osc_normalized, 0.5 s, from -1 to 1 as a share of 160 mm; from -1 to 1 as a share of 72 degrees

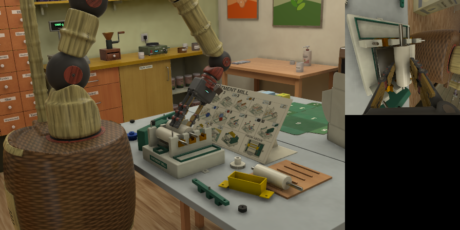R 402 -17 839, -66 -6 -75, -74 -7 67, 42. Base. Camera -219 -1152 1254, 44 85 -28, 88 -47 -6

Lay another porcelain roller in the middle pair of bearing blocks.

[-0.001, -0.001, -0.076, 0.000, 0.000, 0.000, 0.53, 0.000, 0.000, 0.000]
